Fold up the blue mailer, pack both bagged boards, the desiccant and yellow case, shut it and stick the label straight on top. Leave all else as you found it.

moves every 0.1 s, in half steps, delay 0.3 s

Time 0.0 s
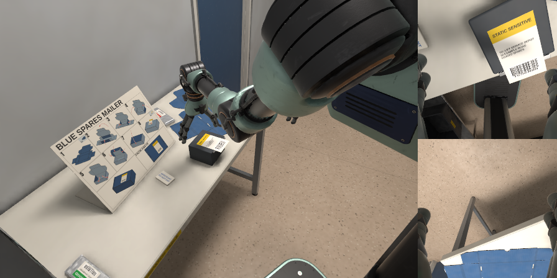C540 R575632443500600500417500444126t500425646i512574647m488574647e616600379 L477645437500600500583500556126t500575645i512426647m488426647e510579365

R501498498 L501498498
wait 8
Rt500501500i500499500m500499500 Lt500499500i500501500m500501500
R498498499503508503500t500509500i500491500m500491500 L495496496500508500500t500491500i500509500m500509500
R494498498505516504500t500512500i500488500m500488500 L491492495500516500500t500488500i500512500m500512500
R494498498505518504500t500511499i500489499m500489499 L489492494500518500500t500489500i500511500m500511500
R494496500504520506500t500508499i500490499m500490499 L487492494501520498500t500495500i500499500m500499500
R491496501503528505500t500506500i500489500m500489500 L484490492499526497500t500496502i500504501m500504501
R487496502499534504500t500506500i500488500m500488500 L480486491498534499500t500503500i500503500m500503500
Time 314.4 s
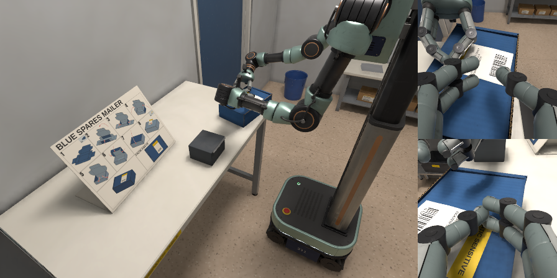C540 R523662533462537415409499540000t500493644i512503646m488501643e611613548 L529651512546547576585500448018t500518646i512483646m488483647e571624427

hold
L497500501
hold
L499500502
hold
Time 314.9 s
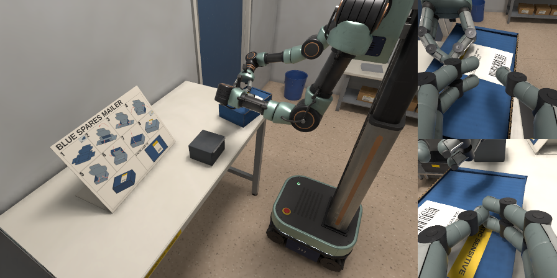C540 R523662533462537415408499540000t500494644i512503646m488502644e611613548 L529651512546547576585501448018t500518646i512483646m488483647e571624427

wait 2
L496522492498502499500
L494544487
L493546489
L496536492
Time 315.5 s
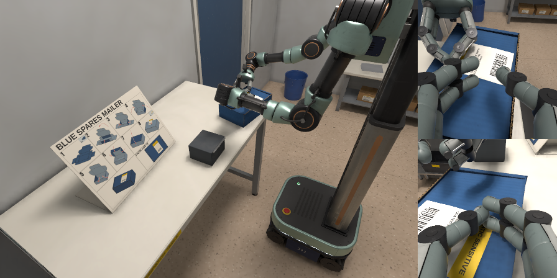C540 R523662533462537415408499540000t500494644i512503646m488502644e611613548 L529652512546547575585500448018t500518646i512483646m488483647e570624427

R504506499 L499526496
R504500499 L501520498
R504498501
L503510499
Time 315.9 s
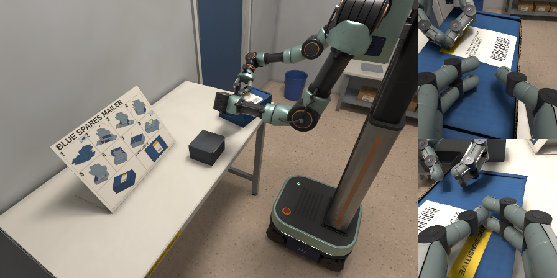C540 R523662533462537415409499540000t500494644i512503646m488502644e611613548 L528662509547547575585500447018t500518646i512483646m488483646e569624427

R497500501500496500500m500503501 L503510497498500499500m500498501
R494500500500494500500m500502501 Lm500497502
R491500501500494500500 Lm500497502
R493500502500494500500t500501500 Lm500496502
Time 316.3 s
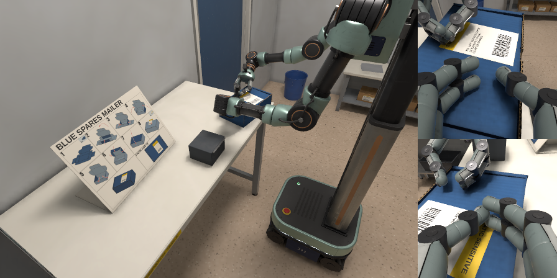C540 R524661533463537415408500540000t500494644i512503646m488504645e611612548 L527662510547547575585501447017t500518646i512483646m488485645e569624427

R494500500500492500500m500502501 Lm500496502
R494500500501492498500
Rm500502501 Lm500495503
R498500499
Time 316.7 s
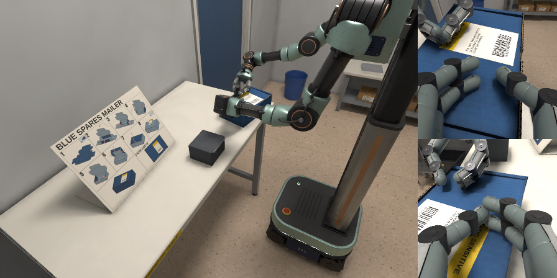C540 R522661534468537413406500535000t500494644i512503646m488504645e605607551 L527662510547546575585501447017t500518646i512483646m488485646e569624427

Lm500494503
Rt500502500
R500498500m500501501 Lm500494503
R500488500 Lm500493503
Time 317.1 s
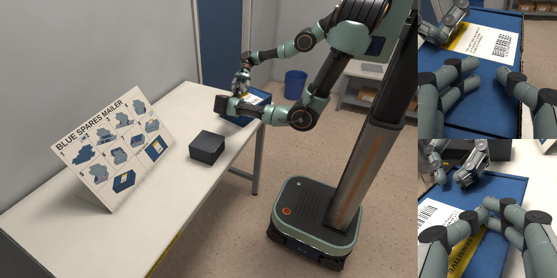C540 R521661534470537412406500533000t500494644i512503646m488504645e603605553 L527662509547546575585501447017t500518646i512483646m488485646e569624427

R505478497
R525482489499504502500
R548492483499506502500 Lm500491503
R565498478500506500500m500499500
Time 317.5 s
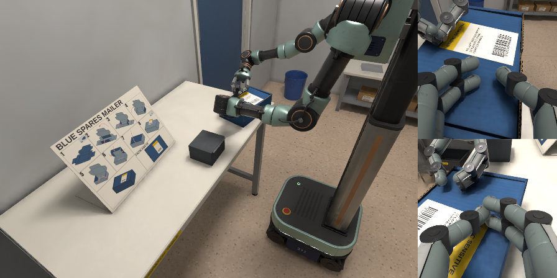C540 R522659533469538413406500533000t500495645i512504646m488505646e605607551 L527662510547546575585501447017t500518646i512483646m488485646e569624427

R570498475500506500500
R572500476498508499500 Lm500491502
R574500474498508499500
R555500481 Lm500491502
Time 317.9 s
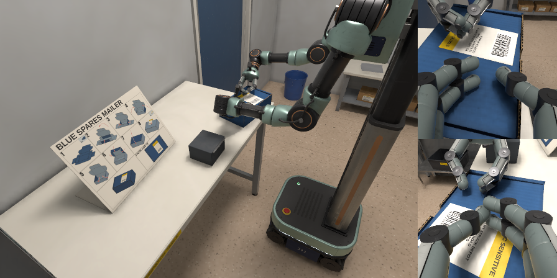C540 R533658529465538414407499537000t500495645i512504646m488505646e622619541 L527662509547546575585501447017t500518646i512483646m488484647e569624427

R527506490 Lm500491503
R504512499 Lm500491503
R497514501
R498512499
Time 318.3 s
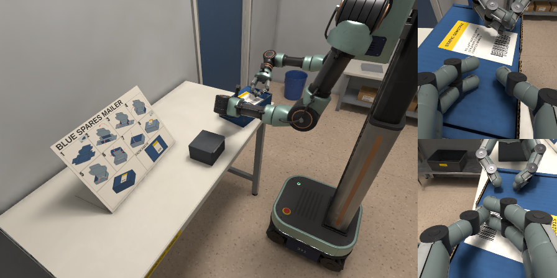C540 R545659525462538416409500541000t500495645i512504646m488505646e635624535 L528662509547546575585501447018t500518646i512483646m488483646e569624427

R500508500
R500506500t500502500
Lm500490504
R502500501t500502499
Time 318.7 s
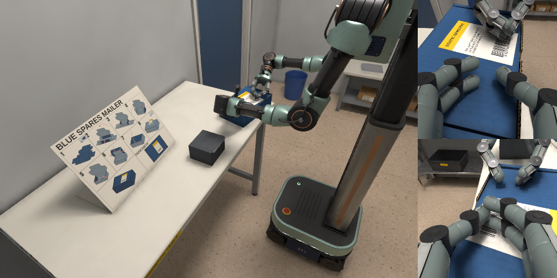C540 R545661525462538415409500541000t500495645i512504646m488505646e634624535 L528662509547546575585501447017t500518646i512483646m488484646e569624427

R503498503 Lm500489504
R503500505
R502500507
R504500508
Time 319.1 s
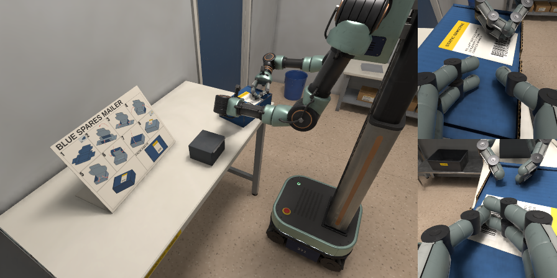C540 R545662525462538415409500541000t500495645i512504646m488505646e634624536 L527662509547546575585501447018t500518646i512483646m488484646e569623427

R504498508
Lm500488503
hold
hold
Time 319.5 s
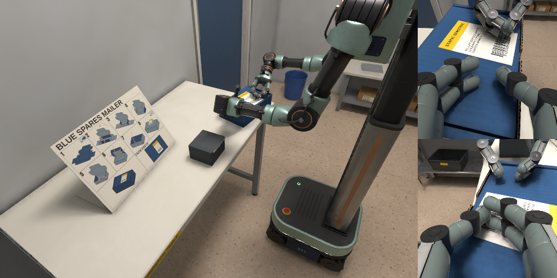C540 R546662527462538415409500541000t500495645i512504646m488505646e635624537 L527662509547546575585501447018t500518646i512483646m488484646e569623427

hold
R500500500
R499500502
R499500502 Lm500488503
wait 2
R500502500 Lm500488504
R500504500
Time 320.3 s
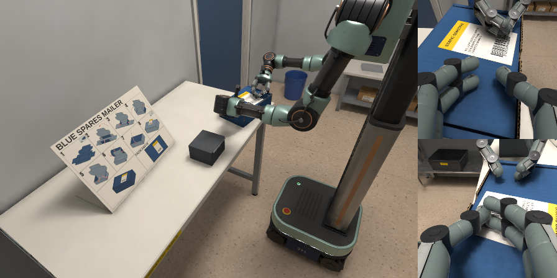C540 R545662527462537415409500541000t500495645i512504646m488504646e634624537 L528662509547546575585501447018t500518646i512483646m488483646e569624427

hold
R502504501500502500500
R501504503
R503504505
R504504506 Lm500488503
R504504508
R504504508
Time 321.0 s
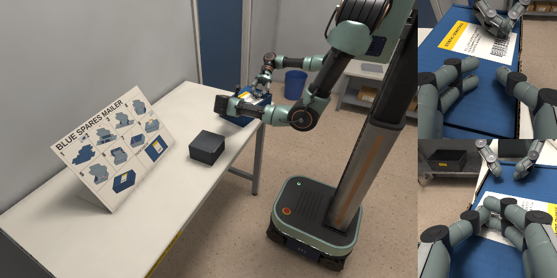C540 R545662527461537416409500541000t500495645i512504646m488504646e635624537 L528662509547546575585501447018t500518646i512483646m488483647e569623427

R504504508
R504504506
hold
hold
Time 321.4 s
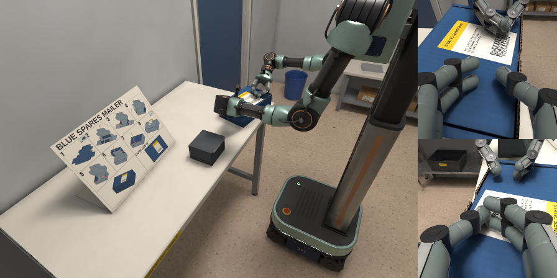C540 R546662528461537416409499541000t500495645i512504646m488505646e635624538 L528662509547546575585501447018t500518646i512483646m488483647e569624427

R506504494
R513506487 Lm500489503
R515506482
R515508482
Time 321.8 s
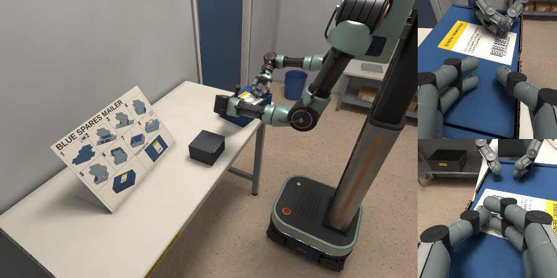C540 R546662528461537416409499542000t500495645i512504646m488505646e636624538 L528662509547546575585501447018t500518646i512483646m488483647e569624427

R511510487
R506512494
R497512503
R490512511
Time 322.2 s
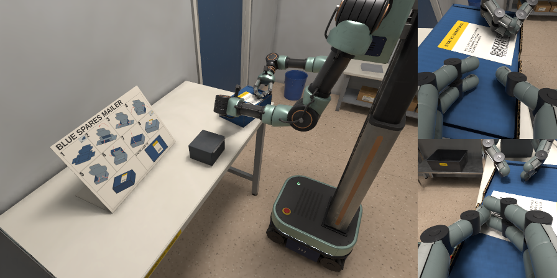C540 R548662525461537416409499542000t500495645i512504646m488505646e638625535 L528662509547546575585501447018t500518646i512483646m488483647e569623427

R485510518
R483510526
R481510525
R479510525t500502499 Lm500491503
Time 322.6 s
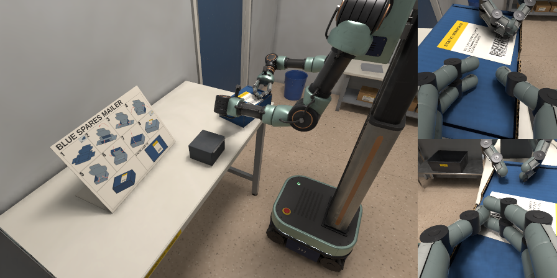C540 R547662527461537415409499541000t500494645i512504646m488501644e635624537 L528662509547546575585501447019t500518646i512483646m488481647e569624427

R479508525
R481508525m500504502
R482508523t500502499 Lm500491503
R480508523 Lm500491503
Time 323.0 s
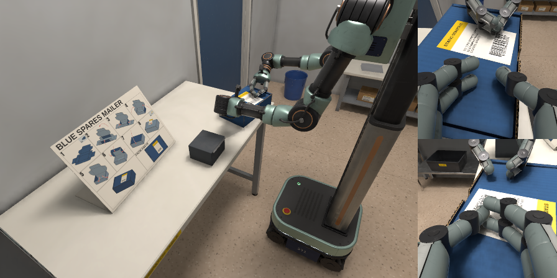C540 R543662531462537415409500541000t500494645i512504646m488501644e631623541 L528662509547546575585501447019t500518646i512483646m488482647e569624427

R480508523
R481508525
R482508523 Lm500492503
R482508523
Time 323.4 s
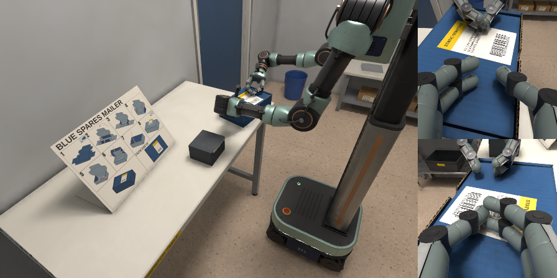C540 R538662535462537415409500541000t500494645i512503646m488501644e626620545 L528662509547546575585501447018t500518646i512483646m488482647e569624427

R482508523m500504502
R482508521t500501499 Lm500492502
R489508513m500505502
R496508507
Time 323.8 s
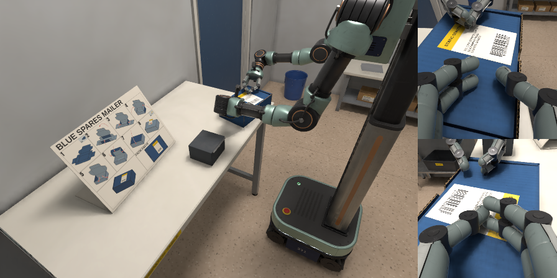C540 R534662540462537415409500541000t500494645i512503646m488501644e621617550 L528662509547546575585501447018t500518646i512483646m488483647e569624427

hold
Rm500505502
R499508502
R493510496
R485510489
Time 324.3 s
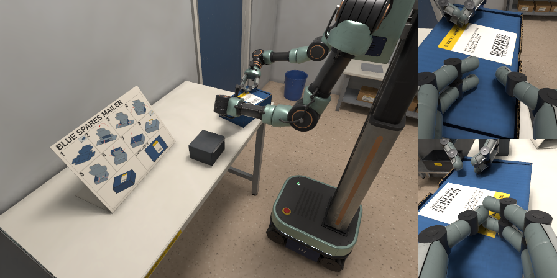C540 R533662541462537415409500541000t500493644i512503646m488501644e619616551 L528662509547546575585501447018t500518646i512483646m488483647e569624427

R480510483
R482510479m500506503
R493512477t500501499 Lm500492503
R505512474m500506503
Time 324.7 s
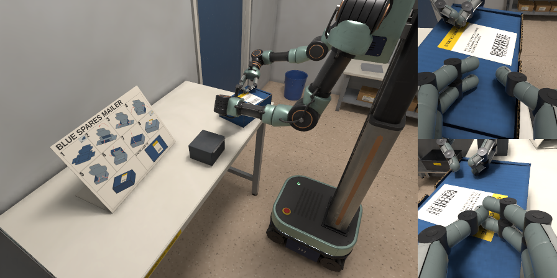C540 R530662540461537416409499541000t500493644i512503646m488500643e617615550 L528662509547546575585501447018t500518646i512483646m488483646e569623427

R515512474
R522514472
R527514471
R529516472t500501500m500500501
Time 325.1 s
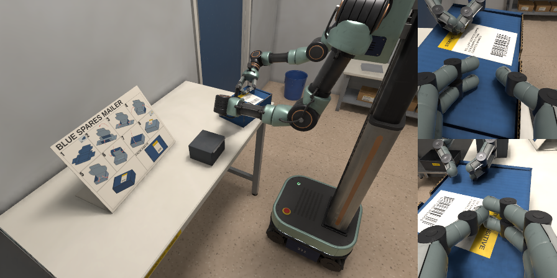C540 R530662535461537416409499542000t500494644i512503646m488504644e618617547 L528662509547546575585501447018t500518646i512483646m488483646e569623427

R528516474t500505498i500497498m500496499
R530516474t500514493i500490495m500487495
R530516474t500515491i500488494m500485494
R531516472t500507496i500493497m500491497
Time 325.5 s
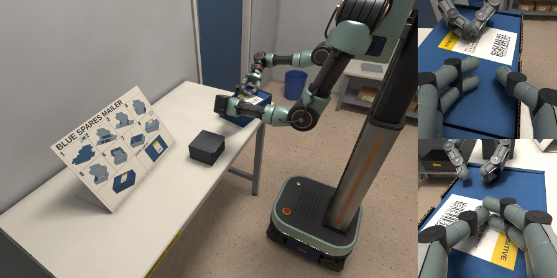C540 R535662530460537416409498542000t500495643i512503645m488508645e624620542 L528662509547546575585501447018t500518646i512483646m488483646e569623427

R530516474t500499501i500499500m500497500
R528516474t500496502i500501501m500500501
R528516474 Lm500491504
R530516474
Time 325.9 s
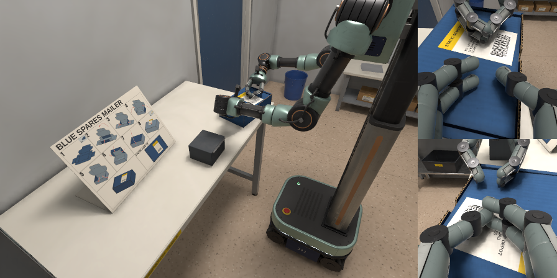C540 R539662526460537416409498542000t500497643i512503645m488505645e629623537 L528662509547546575585501447018t500518646i512483646m488483646e569623427

R530518474
R526518473
R514518477492500499500 Lm500490503
R500520481484504505500m500495499
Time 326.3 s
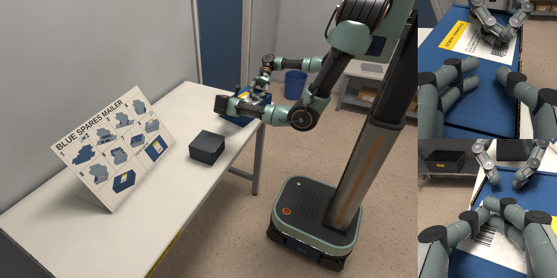C540 R543662522460537416409498542000t500495644i512503646m488509646e634624532 L527662509547546575585501447018t500518646i512483646m488484647e569623427

R491518482481506506500
R489516482481506506500
R487516477478508509500t500501500
R483514475477508511500i500499500
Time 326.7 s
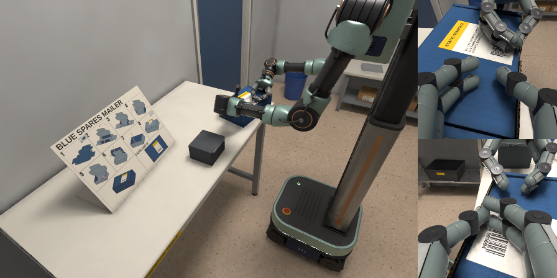C540 R543663519456525414411497545000t500494644i512503646m488502643e635625532 L527662509546547575585501447018t500518646i512483646m488484647e569623427

R479512489490502503500 Lm500491502
R476510502506498494500t500502499m500506504
R473508510514496490500 Lm500494502
R471508518516496491500 Lm500496502
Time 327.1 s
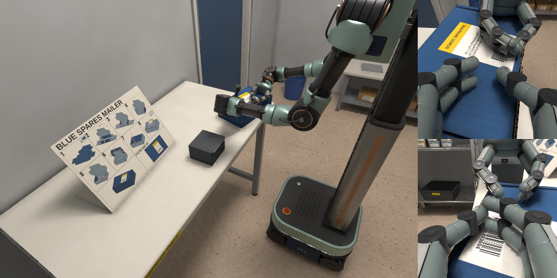C540 R541663517452513413413497548000t500492645i512503646m488497641e632624533 L528662509546547575585502447019t500518646i512483646m488480647e569623427

R471508522513496492500 Lm500497501
R471508522513496492500t500503499 Lm500498501
R473508523513496492500 Lm500499501
R474508521513496492500m500511506 Lm500499501
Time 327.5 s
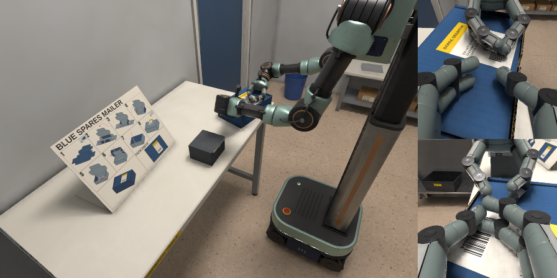C540 R537663520456524413411498545000t500491645i512503646m488495640e628622536 L528662509546547576585502447020t500518646i512483646m488479648e569623427

R475508519513496494500m500511505 Lm500500501
R476508521513498494500 Lm500500501
R478510522 Lm500501501
R480510523t500502499
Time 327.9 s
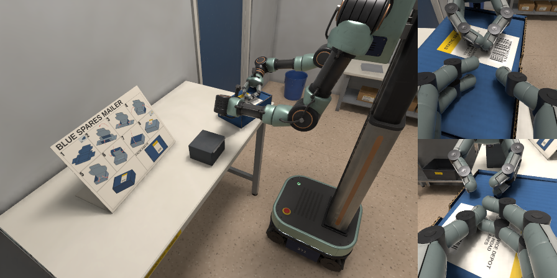C540 R531662525461535415409499541000t500491645i512503646m488497641e621620539 L527662509546546576585502447019t500518646i512483646m488480647e569623427

R481510525503500499500 Lm500501501
R481510525
R481510525t500501499 Lm500502500
R482510523
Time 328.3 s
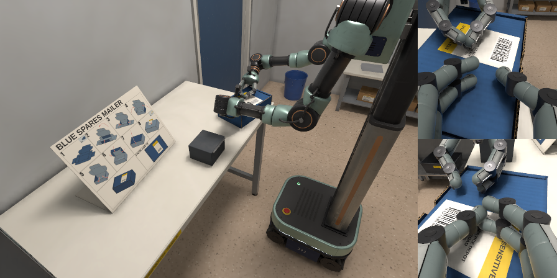C540 R527662529462537415409500541000t500491645i512503646m488497641e616617544 L527662509546546576585502447019t500518646i512483646m488481647e569623427

R490510518 Lm500502500
Rm500510504 Lm500502500
Lm500502500
Lm500503500
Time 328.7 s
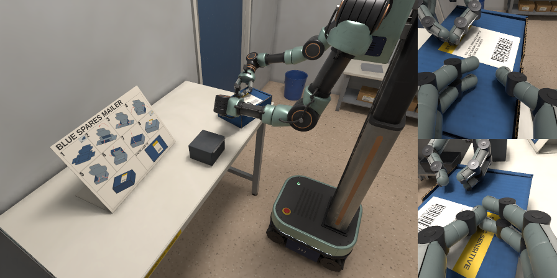C540 R524662533462537415409500541000t500491644i512503646m488497641e611613548 L527662510546546576585502447019t500518646i512483646m488482647e569623427

Rm500509505 L504508499
L504494499
L509480499m500504499
L528480505498504499500m500502499
Rm500510505 L552492509500506500500m500499499
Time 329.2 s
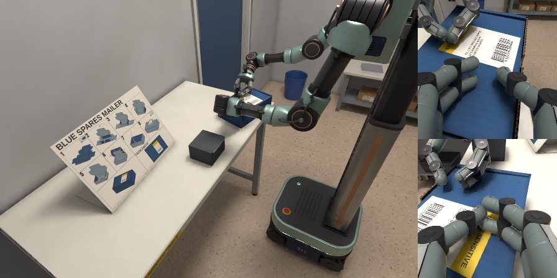C540 R523662533462537415409500541000t500491644i512503646m488497641e611613548 L528661509546547575585501447018t500518646i512483646m488483647e569624427

L561500512501506498500
L557502511500506500500
L536506506500504500500
L512510502
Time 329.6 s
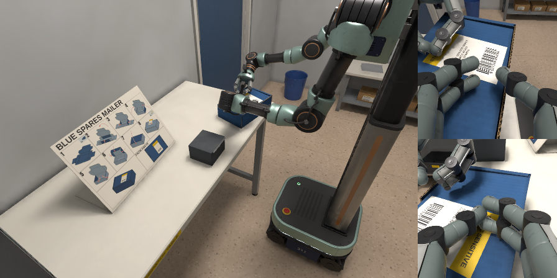C540 R523662533462537415409500541000t500491644i512503646m488498641e612613548 L537659511549547573583500444018t500518646i512483646m488484646e576625427

L500514500
L500516500
L500518500
L500518500m500500501
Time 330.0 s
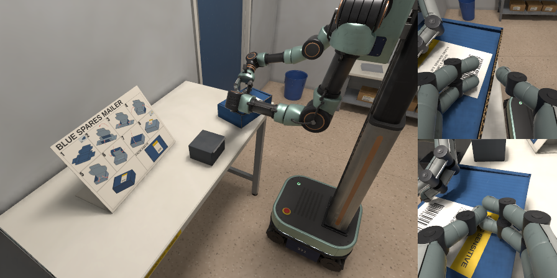C540 R523662533462537415409500541000t500491644i512503646m488498641e611613548 L542661511550547573582500443018t500518646i512483646m488483646e580626428

L501518498
Rm500510504 L501518498m500498502
L496518505m500497502
L489516513m500496503
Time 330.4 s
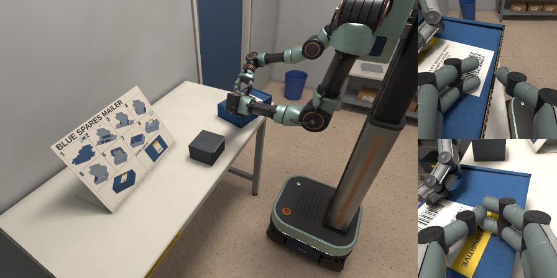C540 R524662533462537415409500541000t500491644i512503646m488498641e611613548 L541662512550546573582502443017t500518646i512483646m488485645e579626429

L483516518m500493504
L481514519m500489505
L480512521m500483507
L478512520m500477509
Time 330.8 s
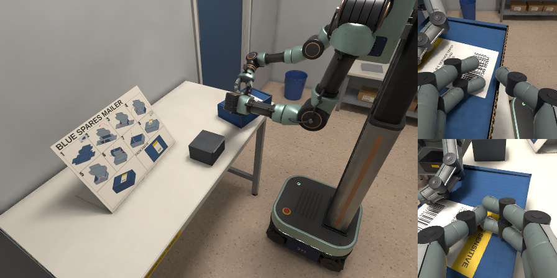C540 R524662533462537415409500541000t500491644i512503646m488499641e611613548 L539663514551546573582501443011t500518646i512483646m488496641e577625431

L480512521m500474509
L480512521m500471509
L487512514m500469509
Lm500468509
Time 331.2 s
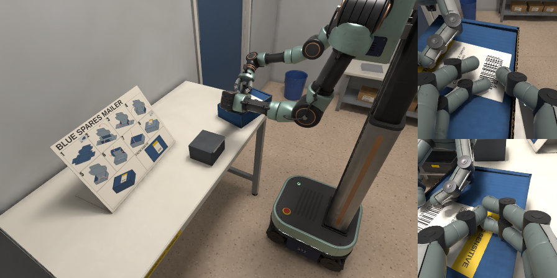C540 R524662533462537415409500541000t500491644i512503646m488499641e611613548 L535662518551546573582500443012t500518645i512483646m488495642e573624435

Lm500469507
Lm500468507
L494516504m500468506
R493510508 L489516507m500469506
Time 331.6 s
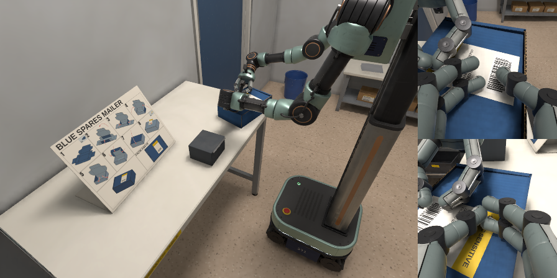C540 R524662533462537415409500541000t500491644i512503646m488500641e611613548 L535662519551546573582501443015t500518645i512483646m488489645e572624436

R486510510 L484518509m500469506
R483510511 L482518509
R482510511m500508505 L480518508
R482512511t500501500 L478520507
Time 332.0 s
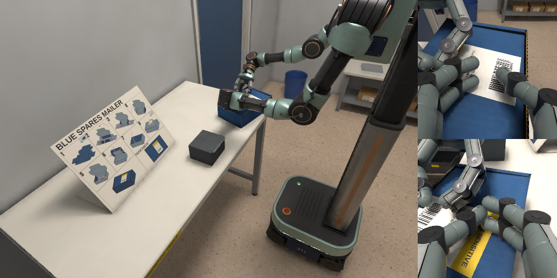C540 R522662534462537415409500541000t500491644i512503646m488499641e610611549 L533662520551546573582501442018t500518645i512483646m488482647e570623437

R482512509 L478520507m500474504
R487512508 L484520505
R494510504m500509504 L491518501m500477503
R499500504 L496510499m500482502
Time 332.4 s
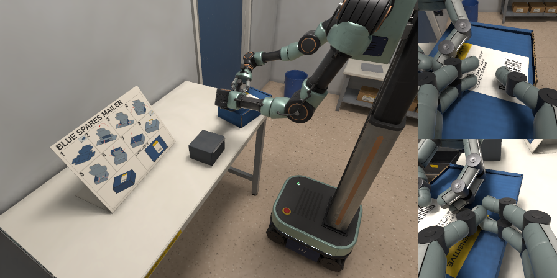C540 R519662535462537415409500541000t500491645i512503646m488499641e605607552 L530661522551545573582502442022t500518646i512483646m488476649e567622439

R499486504 L494498498m500484502
R503472503 L494482494m500488502
R512464502t500510495i500494496m500495498 L498468489m500495501
R515474499t500518490i500487493m500486494 L504474489m500514498
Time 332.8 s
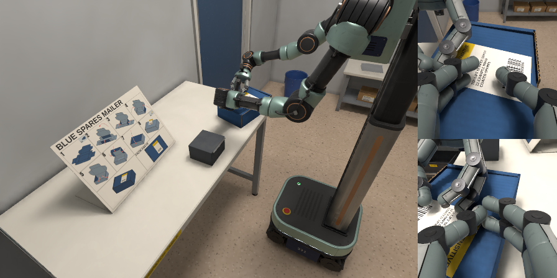C540 R519660536462538416409500541000t500492645i512503646m488506645e606609551 L529661521550547573582501443027t500518646i512483646m488465651e567623439

Rt500520487i500484491m500483492 L506488494m500519496
Rt500513492i500489494m500490495 L503496499m500517496
Rt500505497i500495497m500497499
Rt500499500i500501500m500502501
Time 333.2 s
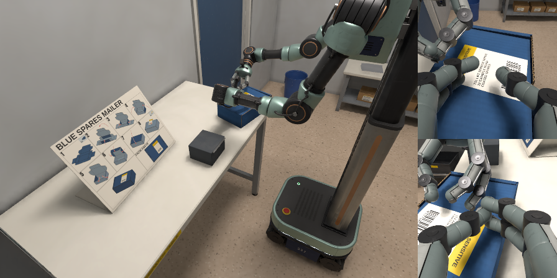C540 R520656536462538416409500541000t500497642i512501645m488502643e610612549 L529656520550547573582500443021t500518646i512483646m488477648e568623437

R502498501t500496502i500503501m500505502
hold
hold
Rm500500501
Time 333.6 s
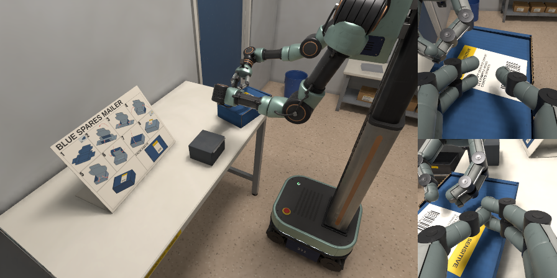C540 R520656536462538416409500541000t500494643i512503645m488505645e610612549 L528657520550547573582500443018t500518646i512483646m488482647e567623437

Rt500507496i500494497m500493497
Rt500516490i500487493m500486493
Rt500519487i500484491m500484491
R515488507t500513491i500489494m500490494 L498488487t500508500i500492500m500492500
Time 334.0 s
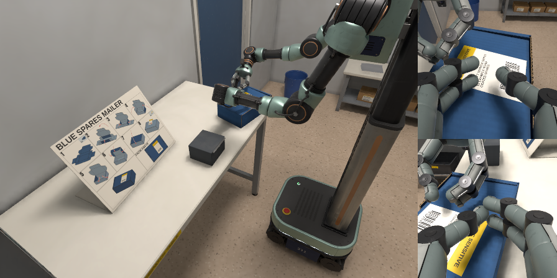C540 R520656536462538416409500541000t500495642i512502645m488504645e610612549 L528657520550547573582500443018t500518646i512483646m488482647e568623437

R539472522t500493500i500507500m500507500 L489472465t500517500i500483500m500484500
R559460531t500472505i500520503m500526504 L479462449t500519500i500481500m500481500
R566456531t500467505i500527503m500532504 L479460444i500486500
R565460526t500472503i500525502 L481462445
